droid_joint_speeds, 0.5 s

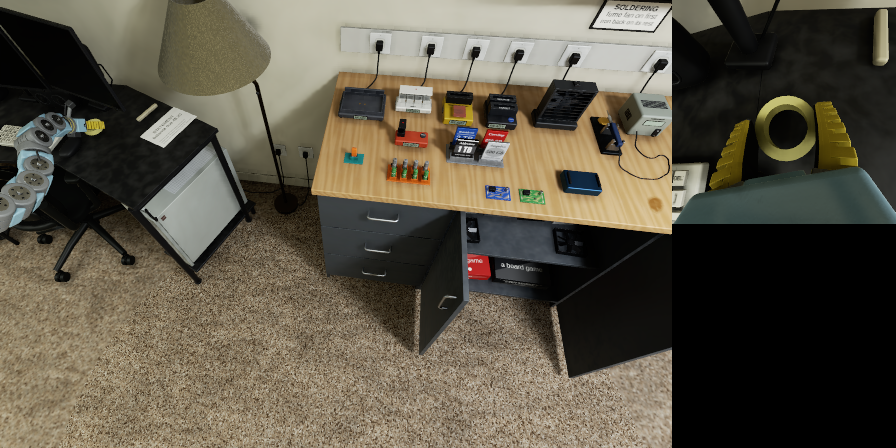R joints -24 8 26 17 23 -19 -149, 830 -149 784, 70 -26 -67, -34 -94 0, 71. Torso joints 292. Base. Camera -603 -843 1843, 51 -13 -85, -29 -96 -2

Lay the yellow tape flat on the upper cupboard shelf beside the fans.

[0.41, -0.13, 0.12, 0.29, 0.06, -0.22, 0.60, 0.33, 0.000, 0.000, 0.000, 0.000]
